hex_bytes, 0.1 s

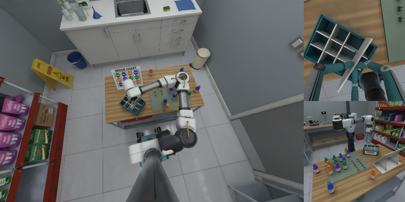R -155 895 349, 1 100 0, 84 0 -53, 0, tips 0 -7 199, 3 4 199, -5 4 198. Base. Camera 1854, 0 93 37, 100 0 0

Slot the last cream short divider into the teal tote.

7FD7FE7FF800800800DF1800800800800800800800800800800800800
